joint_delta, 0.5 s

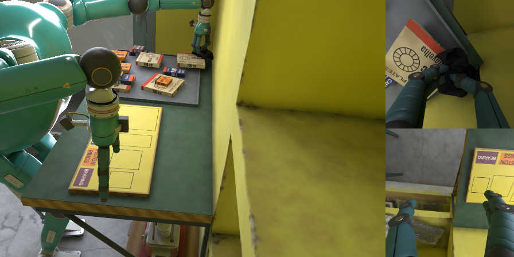R joints 131 127 -90 110 105 -102 -79, 340 -523 164, 0 0 -100, 0 100 0, 126, tips 0 -75 146, 12 74 147, -12 74 147. L joints 109 58 -70 35 -90 94 40, 671 403 64, 0 -1 -100, 79 62 -1, 0, tips 0 5 141, 12 -8 145, -12 -7 145. Torso joints 377. Base. Camera 422 -1063 654, 14 81 -57, 99 -11 9

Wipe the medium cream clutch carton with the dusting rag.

Ri500500500m500500500 L425678529820538484636500t500481489i500518491m500518491 B500500500
